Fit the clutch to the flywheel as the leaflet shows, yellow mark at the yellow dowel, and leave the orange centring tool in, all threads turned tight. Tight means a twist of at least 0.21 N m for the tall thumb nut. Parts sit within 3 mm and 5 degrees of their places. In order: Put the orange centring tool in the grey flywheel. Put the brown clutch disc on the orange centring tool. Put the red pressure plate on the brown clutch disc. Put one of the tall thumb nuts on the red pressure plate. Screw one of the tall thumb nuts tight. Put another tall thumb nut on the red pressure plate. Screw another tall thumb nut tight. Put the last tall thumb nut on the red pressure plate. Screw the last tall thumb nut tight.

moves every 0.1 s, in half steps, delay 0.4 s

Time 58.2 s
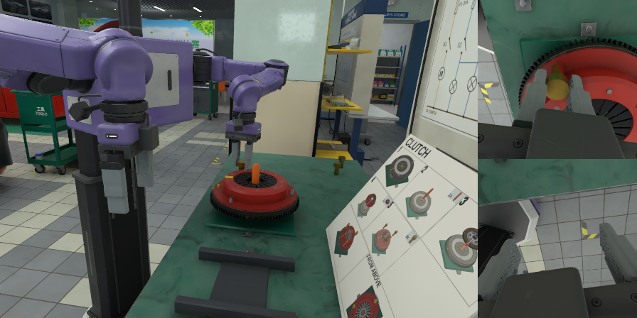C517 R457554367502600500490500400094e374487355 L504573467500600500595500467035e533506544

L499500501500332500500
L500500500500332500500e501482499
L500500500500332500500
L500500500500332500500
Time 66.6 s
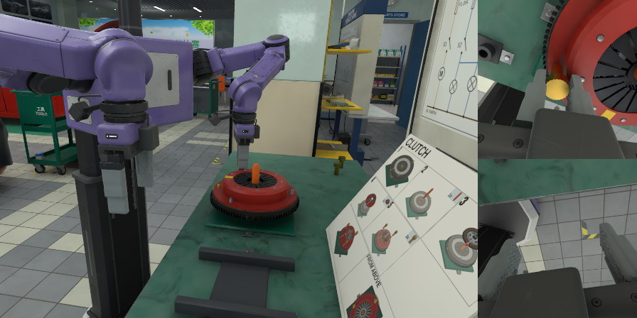C517 R457554367502600500490500400094e374487355 L504573466500600500501500400027e533486539

L501500501500668500500e503528514
L501500501500666500500
L501500501500666500500e501528510
L503500503500668500500
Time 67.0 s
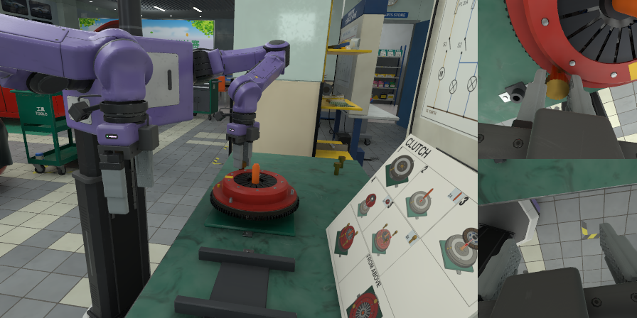C517 R457554367502600500490500400094e374487355 L504573466500600500424500435027e533490540

L503500503500668500500e500524508
L503500503500668500500
L503500503500668500500e500522508
L503500503500668500500
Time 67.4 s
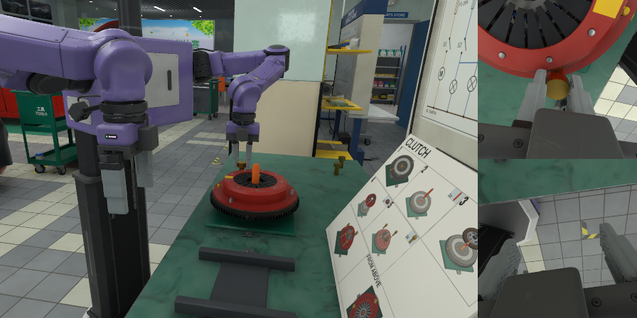C517 R457554367502600500490500400094e374487355 L504573466500600500402500518027e534494541

L504500501500668500500e499528504
L504500501500668500500
L504500501500668500500
L504500501500668500500e499520501
